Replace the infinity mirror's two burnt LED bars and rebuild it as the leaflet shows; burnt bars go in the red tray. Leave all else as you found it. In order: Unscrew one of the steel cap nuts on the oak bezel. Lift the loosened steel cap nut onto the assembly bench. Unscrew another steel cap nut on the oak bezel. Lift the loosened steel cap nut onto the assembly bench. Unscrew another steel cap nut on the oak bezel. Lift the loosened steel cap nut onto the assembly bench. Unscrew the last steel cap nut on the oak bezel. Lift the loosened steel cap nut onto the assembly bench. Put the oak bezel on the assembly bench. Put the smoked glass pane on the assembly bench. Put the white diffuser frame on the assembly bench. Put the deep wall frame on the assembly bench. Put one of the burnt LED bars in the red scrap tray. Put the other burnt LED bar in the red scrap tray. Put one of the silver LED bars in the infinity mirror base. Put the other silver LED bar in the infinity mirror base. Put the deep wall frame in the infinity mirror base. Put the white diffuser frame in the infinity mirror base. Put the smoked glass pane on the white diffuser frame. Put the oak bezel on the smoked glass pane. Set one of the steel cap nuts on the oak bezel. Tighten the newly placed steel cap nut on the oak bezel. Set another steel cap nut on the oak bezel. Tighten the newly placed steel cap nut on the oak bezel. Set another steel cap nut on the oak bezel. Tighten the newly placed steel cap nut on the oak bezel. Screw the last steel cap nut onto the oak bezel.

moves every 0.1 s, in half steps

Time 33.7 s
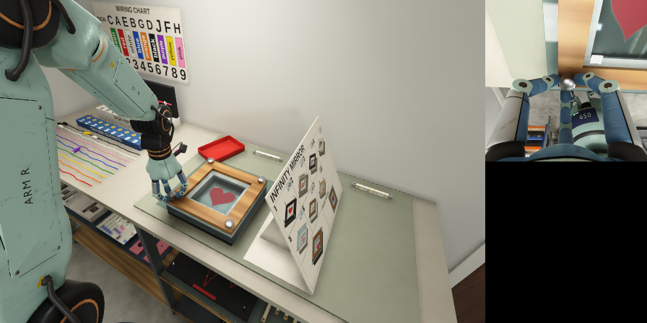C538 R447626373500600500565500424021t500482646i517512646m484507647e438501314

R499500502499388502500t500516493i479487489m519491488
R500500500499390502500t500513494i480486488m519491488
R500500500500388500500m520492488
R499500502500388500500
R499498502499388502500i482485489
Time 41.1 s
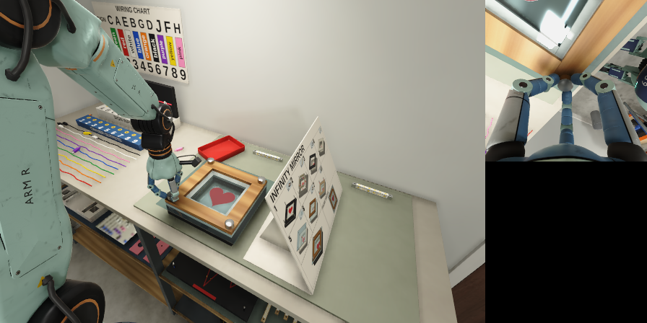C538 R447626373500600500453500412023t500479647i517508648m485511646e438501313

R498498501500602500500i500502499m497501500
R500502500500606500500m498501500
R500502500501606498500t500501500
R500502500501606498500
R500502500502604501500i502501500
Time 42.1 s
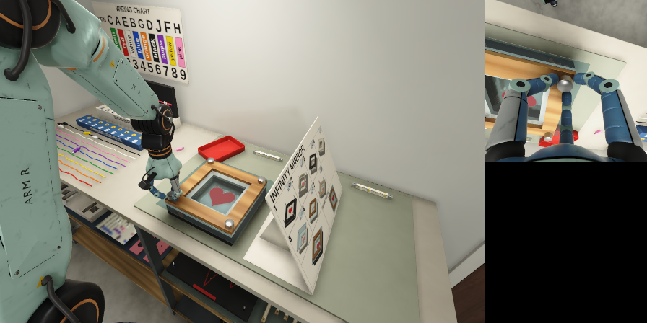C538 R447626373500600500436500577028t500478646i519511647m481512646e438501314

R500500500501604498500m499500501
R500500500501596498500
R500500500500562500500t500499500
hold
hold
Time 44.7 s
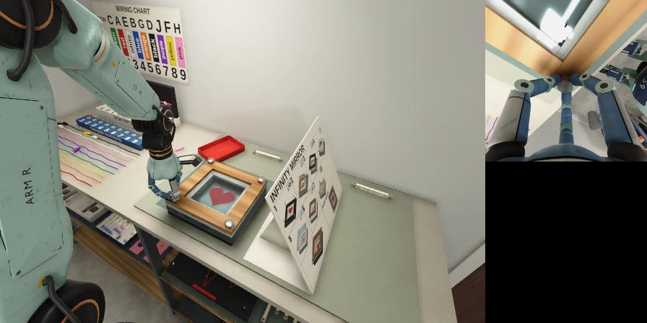C538 R447626373500600500465500406019t500481646i514507646m485510646e438501314

hold
R498498499t500514494i485493492m514489492
Rt500511495i488495494m511490494
hold
R500496500500502500500i488494494
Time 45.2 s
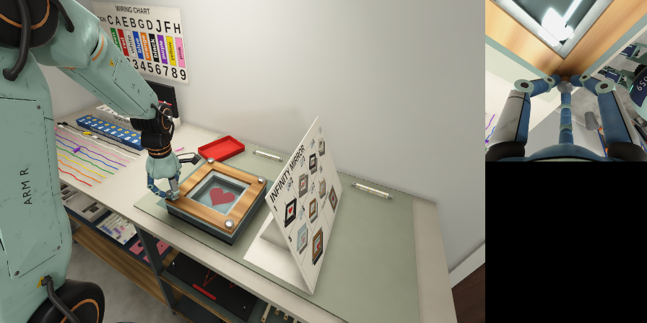C538 R447625373500600500467500406020t500481646i514509646m483509647e438501313

R499480502500510500500i489493494m513490493
R497464512500524500500
R483458537500554500500
R471464564500584500500
R462484585501600498500t500512494m514490492
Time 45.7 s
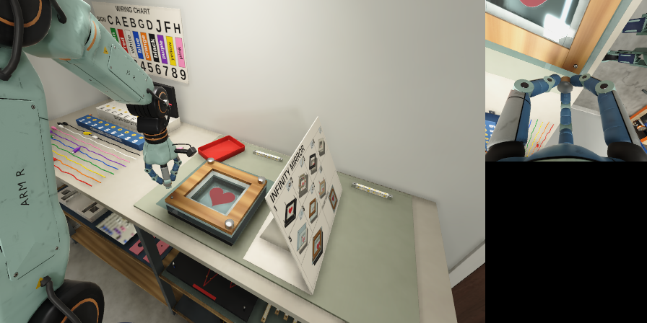C538 R444617380500600500433500425020t500481646i514508646m483509647e437501313

R457504596501606498500t500514494i486492493m516489491
R457516598502606501500t500515492i485491491m518488489
R457522596502606501500t500516492i484490490
R458524594502606499500
R458526594502604499500
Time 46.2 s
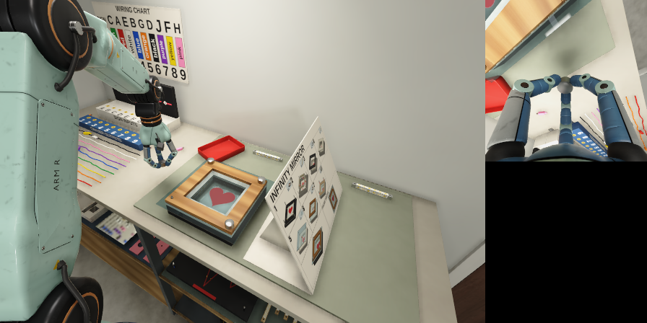C538 R432620406501600499401501515019t500482646i513508646m483509647e433513333

R458528594504608499500
R458530592504606499500
R458534592504606501500
R461540591504604501500
R464550585504606499500
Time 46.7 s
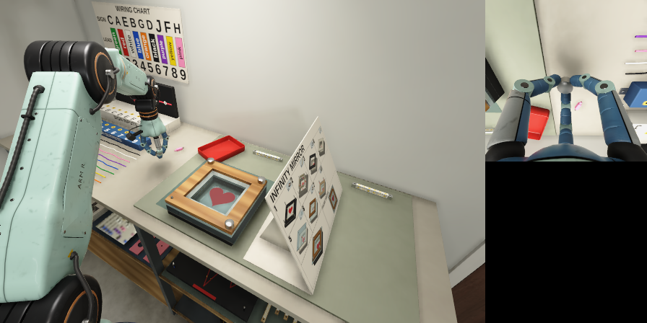C538 R420629431500600499459501591019t500482646i513508646m483509647e428534352

R467560576502602499500
R477566550502582501500
R491564524504556501500
R498550508504530499500
R501532502i485491492m518487489
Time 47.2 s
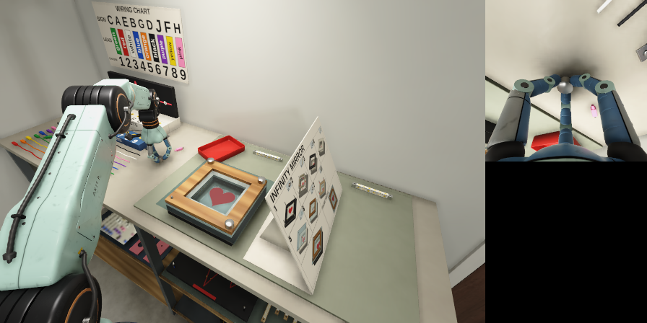C538 R415645443500600499522501597019t500482646i513508646m483509647e425554362

R500516500t500513494i488492494m516489491
R500504500t500511495i491494495m513490493
R500504500t500513495i488492494m514489492
Rt500514493i486491492m516488490
Rt500511495i489493494m513491493
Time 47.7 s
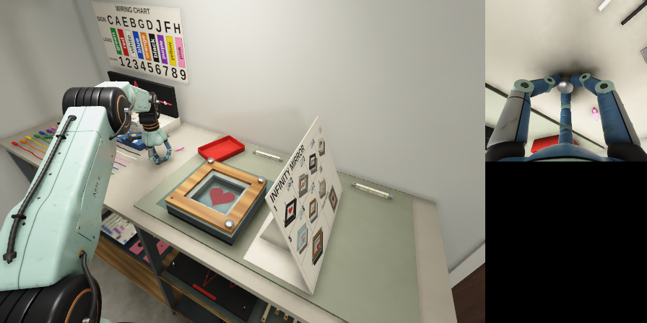C538 R415646443500600500523500597019t500482646i514508646m483509646e425555362

Rt500504498i496498498m505497498
R500504500500498500500t500499500i501501500m499500500
Rt500497500i503502500m497501500
Rt500495500i504502500m496502500
Rt500493500i507504500m495503500
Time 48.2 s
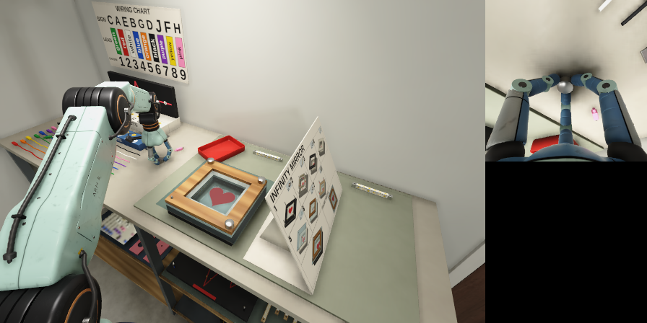C538 R415646443500600500522500598024t500479646i516509646m482510646e425555362

Rt500493501i508505501m495503501
R500500500t500494501i508504501m495503501
R500482500i506503501m496503501
R503462497500502500500m499501500
R519448478500522500500t500505498i493496498m508496497
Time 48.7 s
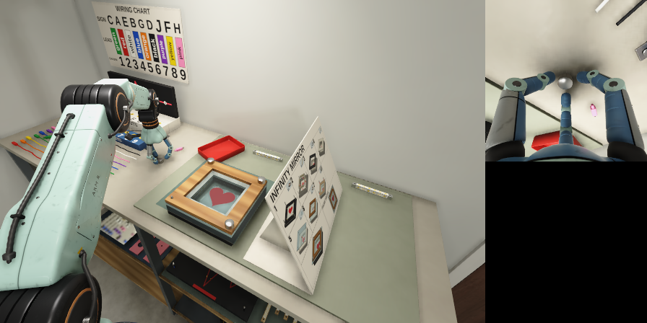C538 R415642443500600500523500597040t500472647i525514646m476514647e425552361

R536446456500546500500t500512496i485492495m515491494
R550454436500560500500t500502500i498499500m502499500
R560464424500568500500t500505499i495497498m505497498
R565470421500576500500t500495502i506504503m492504503
R565472421500582500500
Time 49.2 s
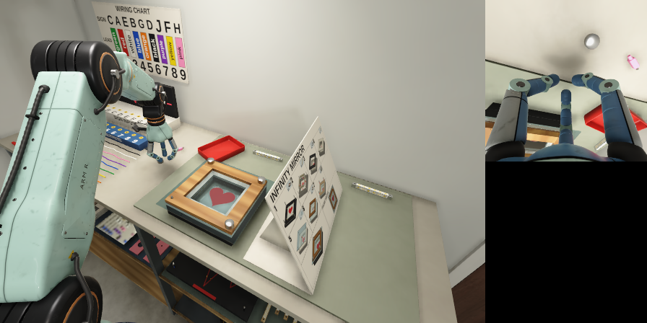C538 R429631426500600501572499570022t500479645i517510644m485509644e432529349

R566472419498588499500t500496502
R563472421498592499500
R563472421500596500500i501500500
R566474419500600500500
R566476419498598499500
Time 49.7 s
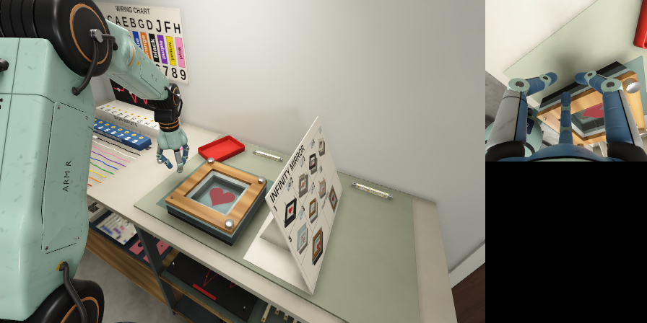C538 R447624404500600501599500488033t500475647i521512647m478512646e439513333

R563478421498596499500
R566482419498598499500
R566484419498598499500
R566486419498600499500
R566488419499598498500
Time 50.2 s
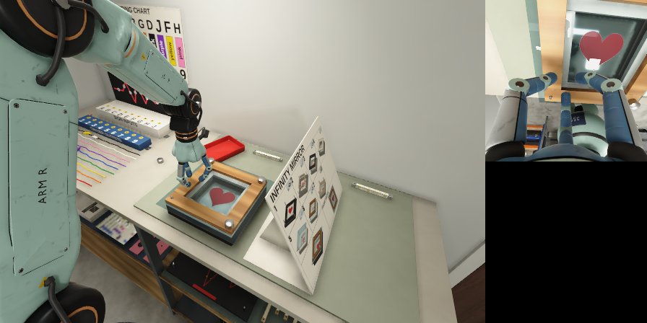C538 R464619382499600501550501414033t500475647i521512646m478512646e443503318

R568488418499596498500
R568488418498590499500
R566488419498584499500
R566488419499576498500
R565492421499566498500
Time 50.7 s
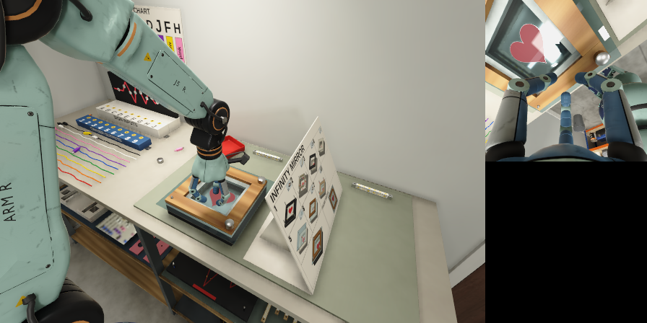C538 R483616360500600501470501405033t500475647i521512646m478512646e445498305

R561498428498558499500
R544514448498542499500
R523526471498528499500
R509520490498514499500
R502508499499504498500
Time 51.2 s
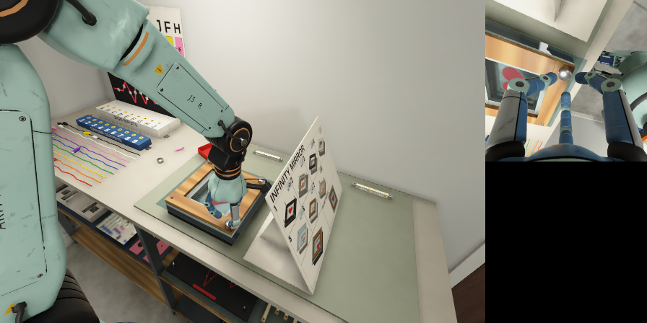C538 R492619348499600501438500421033t500475647i521512646m478512646e447498304

R502500501
hold
hold
hold
R499514502t500503499i497498499m503499499
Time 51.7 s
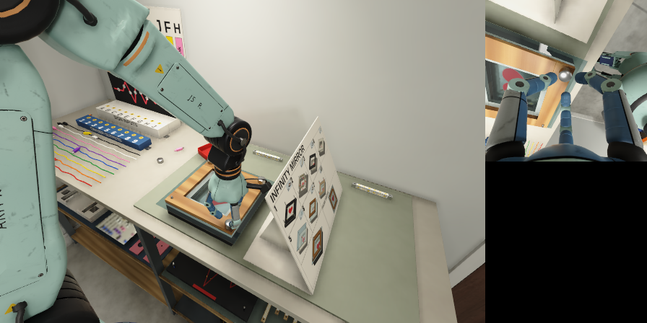C538 R493620348500600500438500421033t500475647i521512646m478512646e447498304

R499528504t500508498i491495497m508496497
R501534504t500503499i496498499m503499499
R501532502t500507498i492495497m508495497
R500520500t500497501i504502502m497502502
Ri505503503
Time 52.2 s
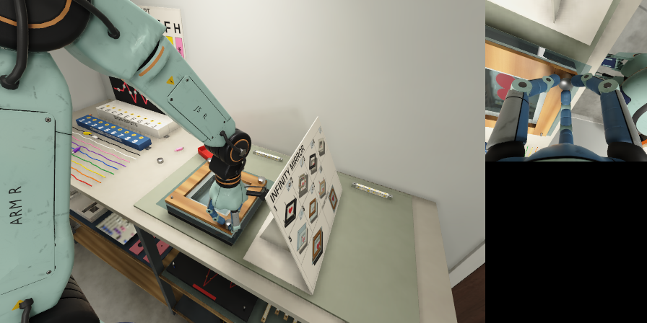C538 R493626348500600500438500421024t500479646i517510645m483510645e451500308

Rt500495502i506503504m495503503
Rt500498501m498501501
Rt500505500i496497500m504498500
Ri494497499
Rt500506500i494497499m505497500
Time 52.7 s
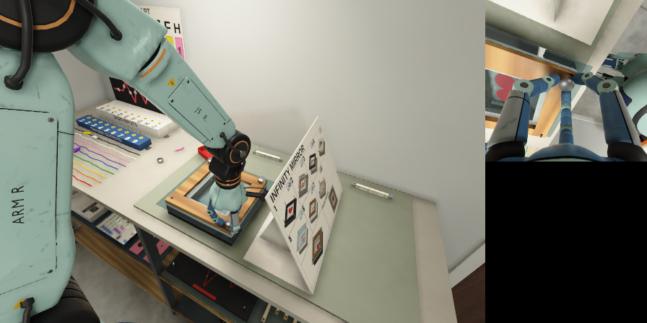C538 R493627348500600500438500421024t500480647i518510647m483510647e451500308

Rt500500499i499499499m504497500
Rt500502499i497498498m501499499
Rt500510495i487492493m510494494
Rt500516493i480489489m517490489
R500500500t500516493i480489489m517490490
R500500500500498500500
R500500500499494502500
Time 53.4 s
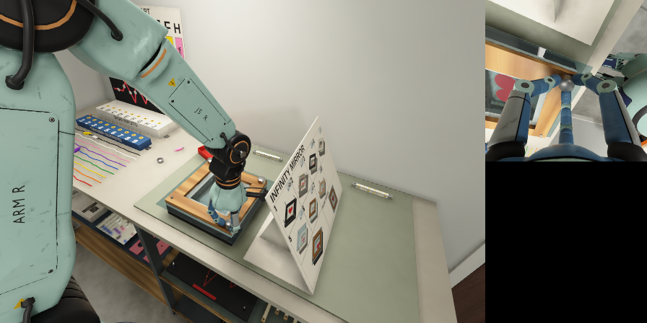C538 R493627348500600500439500421020t500482646i516510647m485509646e451500308

R500500500499486502500
R498500499500470500500
R498500499500452500500
R498500499500436500500t500516492i481487488m519490489
R500500500500430500500t500518491i478486486m521489487
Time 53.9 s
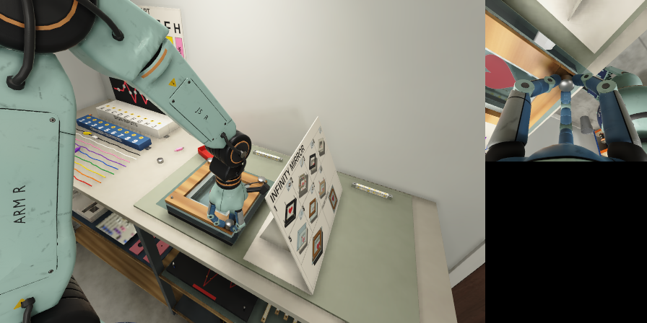C538 R493627348500600500470500405020t500482646i516510646m485508646e451500308

R500500500500456500500t500519490i476484484m523488485
R500500500500484500500t500514493i482488489m517491490
hold
hold
R500500500499478502500t500514494i483488490m517491491
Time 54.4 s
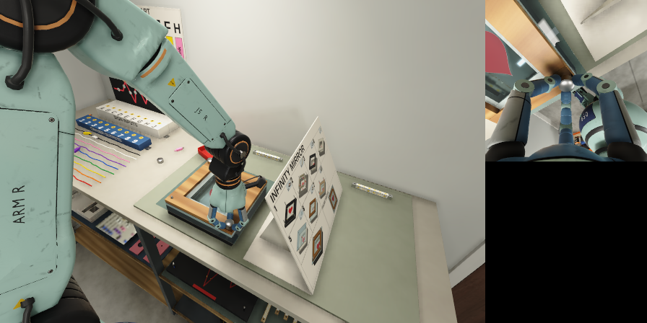C538 R493627348500600500490500401020t500482646i516510646m485509646e451500308

R500500500499450502500t500513494i484488491m516492491
R500500500500420500500t500512495i485489492m515492492
R499500502500398500500
R499500502499388502500
R499500502499384502500t500513494i483488490m517491491
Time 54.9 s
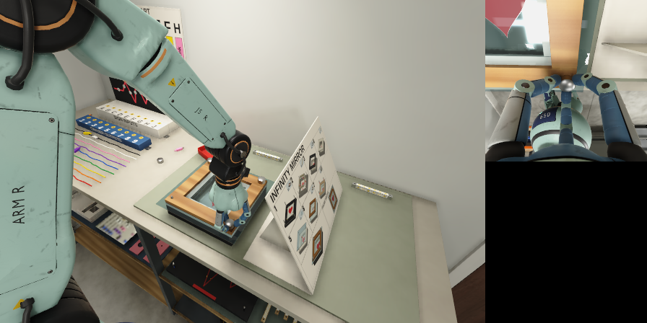C538 R493627348500600500562500421020t500483646i516510647m485509646e451500308

R499500502499384502500t500515493i481486488m519490489
R499500502500386500500
R499500502501386502500i481486488m519489488
R499500502499386502500m519489489
R499500502499386502500
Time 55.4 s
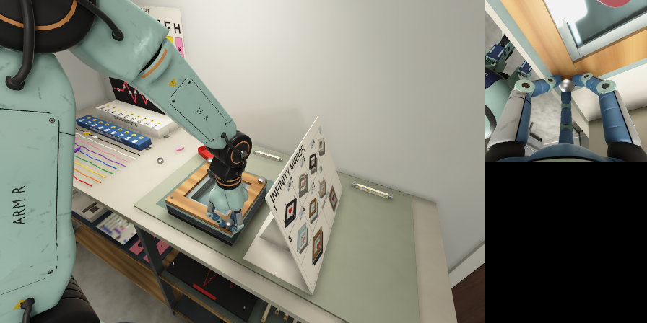C538 R493627348500600500599500517020t500483646i516510646m485509646e451500308

R499500502499384502500
R498500501499384502500
R498500501500386500500
R498500501502386501500i483486489m520490488
R498500501499386502500
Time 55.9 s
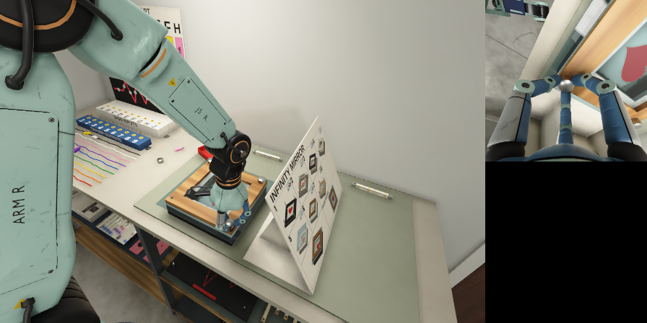C538 R493627348500600500531500595020t500482647i515510646m484508646e451500308

R498500501499386502500
R498500501499386502500
R498500501499386502500
R498500501499386502500
R498500499500384500500
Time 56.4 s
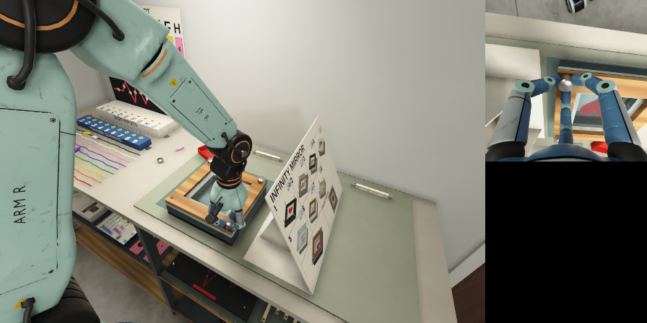C538 R493627348500600500431500572020t500482647i516509646m485508646e451500308

R498500499500388500500t500516492i482488490m520492489
R498500499499386502500
R498500499499386502500
R498500499499386502500
R498500499500394500500
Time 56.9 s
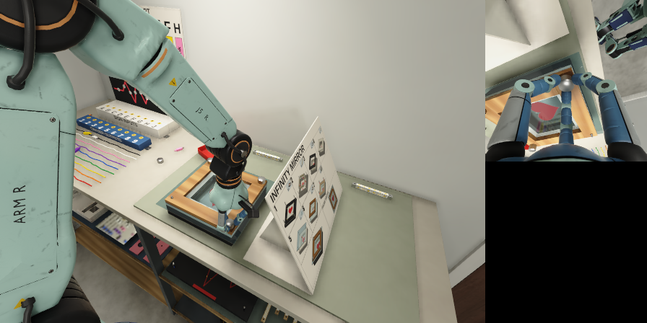C538 R493627348500600500404500474020t500482647i517509647m485509646e451500308

R498500499500434500500
R498500499500476500500m518490489
hold
hold
R498500499500504500500t500512495i485491492m514492493
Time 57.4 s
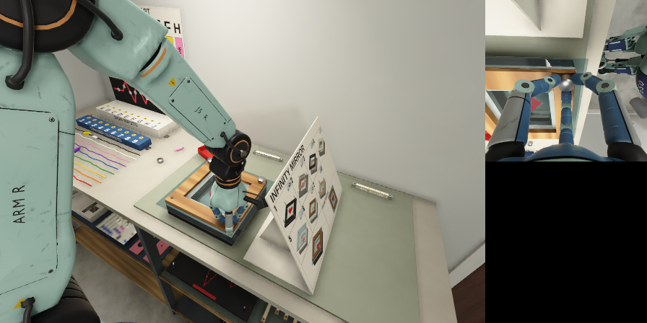C538 R493627348500600500415500447020t500482647i517509647m485509646e451500308

R498500499500514500500t500504498i495497498m505497498
R498500499500550500500t500499500i501501500m499501500
R500500500500590500500t500497500i502502500m497502500
R500500500500608500500t500497500i503503500m497502500
R500500500500612500500i502502500
